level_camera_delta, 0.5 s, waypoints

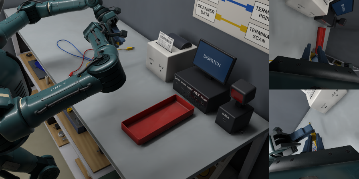R -67 559 1050, 30 59 74, 32 67 -67, 14. L -43 561 1079, 58 64 -50, 31 -74 -60, 24. Base. Camera 754, 2 61 79, 100 -3 0

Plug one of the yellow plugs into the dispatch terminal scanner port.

R512506488497499498486 L436480528520500508500 B500500500
